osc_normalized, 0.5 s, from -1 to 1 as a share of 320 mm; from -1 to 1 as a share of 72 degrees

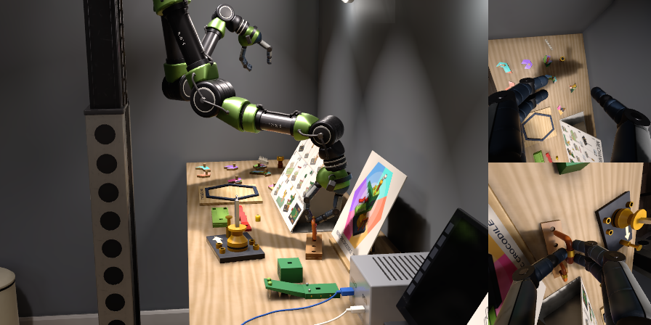R 465 -472 108, -41 8 -91, -89 19 41, 6, tips 0 -12 145, 12 12 147, -12 12 147. L 422 458 445, 33 23 -91, 93 -26 27, 63, tips 0 41 145, 12 -40 146, -12 -40 146. Base. Camera 133 -2126 650, 8 97 -23, 100 -9 -1

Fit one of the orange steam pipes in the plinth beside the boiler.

[-0.051, 0.012, 0.020, -0.034, -0.098, 0.056, 1.00, 0.000, 0.000, 0.000, 0.000, 0.000, 0.000, 0.000, 0.000, 0.000, 0.001, -0.001, 0.000, 0.000, 0.000, 0.000, -0.02, 0.000, 0.000, 0.000, 0.000, 0.000, 0.000, 0.000, 0.000, 0.000, 0.000, 0.000, 0.000]
